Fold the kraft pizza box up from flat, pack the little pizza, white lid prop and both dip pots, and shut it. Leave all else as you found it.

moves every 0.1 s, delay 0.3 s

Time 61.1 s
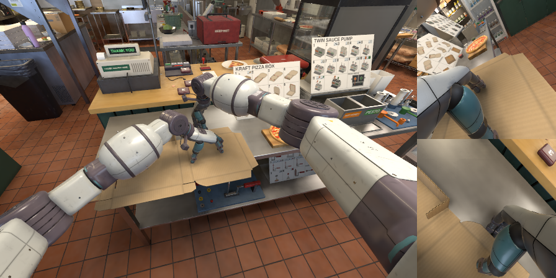C543 R495647419523586454463552577053t521521653i530595655m506594655e567574340 L500651382503600504410505456119t521514652i530370653m506372655e398609290 E489542

Ri500494499 Lm496492500
hold
Ri500494499
Ri500494499 Lt501497500
Lm497493500
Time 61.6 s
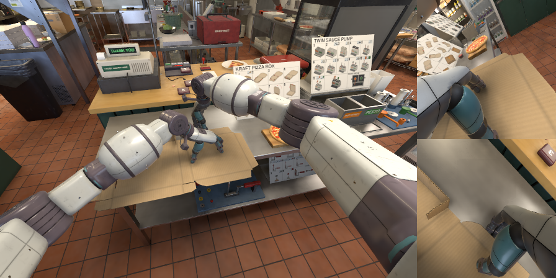C543 R495647419523586454463552577053t521521653i530595655m506594655e567574340 L500651382503600504410505457119t521514652i530370653m506371655e398609290 E489542

hold
Ri500493499m500501500 Lt501495501m497494500
Rm500501500 Lt501494501
Rm500501500 Lm497496500
Rm500499500 Lm497498501
Rm500499500 Lt500495501m498499501
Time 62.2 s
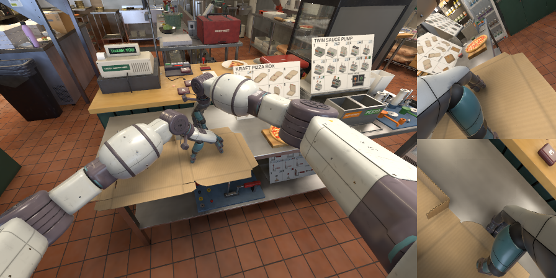C543 R495647419523586454463552577053t521521653i530595655m506594655e567574340 L500651382502600503410504456119t522514651i530370653m505367654e398608290 E489542

Lm498500501
Lm498501501
hold
Lm498502502
hold
Lm498503502
Lm499503502
Lm499504502
Lt499494501
Lm499505502
Lm499506502
R500498500500500501500t500501500i500498500
R500494498500501501500t500506500i500496500m500498500 Lm499507502
R500490494t501513498i500491499m500495499 Lm499507503
R501488491t502523496i500482497m500491498 Lm499507503
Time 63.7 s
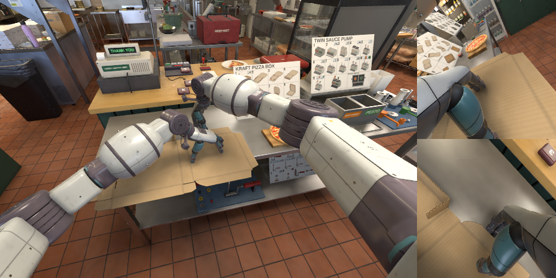C543 R495647419523585454463552577052t521521653i530595654m506594655e567574340 L500651382502600503410503456119t522514651i530370653m505367654e398608290 E489542

R502489488t502520495i500480496m500490497 Lm499507503
R503492485500500501500t501516496i500478496m501489497 Lm499507503
R503496483t500501500i500484498m500494499
R503500482t498481505i500494500m500499501 Lm499508503
R504505482t498485504i500501500m500501501 Lt498494501
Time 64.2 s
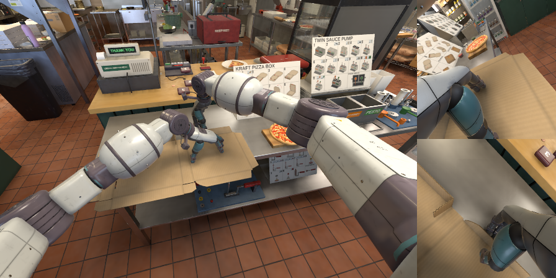C543 R495643415522586454464551578031t523542650i530596655m506592654e572573339 L501651382503600503410504456119t522514651i530370653m506368654e398608290 E489542

R504511483t499486503i501494500m500498501 Lt498495501m498507502
R503516485t500499500i501495499m500498499 Lt498495501
R502521487t500505499i501490499m500497499 Lt498495501
R502520490t500508499
Rt500507499i500494500 Lm499508501
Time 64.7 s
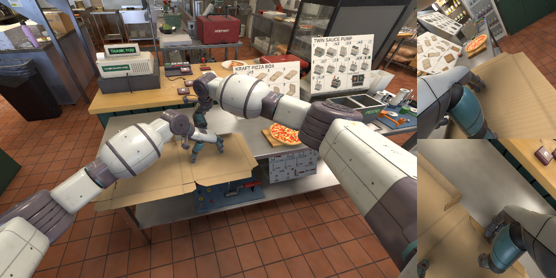C543 R497643408521587455463549579043t522530653i529598655m506589655e580574338 L501651382502600503410503456119t522513651i530370653m506369655e398608290 E489542

R502503500498500499500t500505499i500499500m500498499e500496502
R502494502t500492501i500502501m500500501
R504480507
R508464513i500503502 Lm500508502
R509465514m500500501
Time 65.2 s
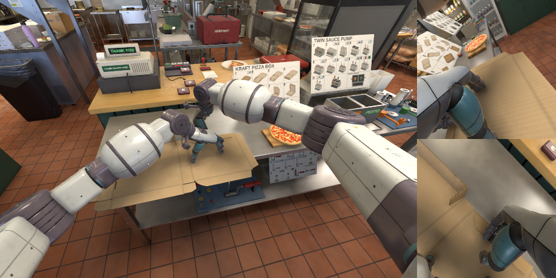C543 R497646404522586454463551578026t522539652i529585653m506587653e583576336 L501651382502600502410503456119t521513651i530370653m505369654e399608291 E489542

R506480509i501500500
Ri500499499 Lt499495501
hold
Lm500509503
hold
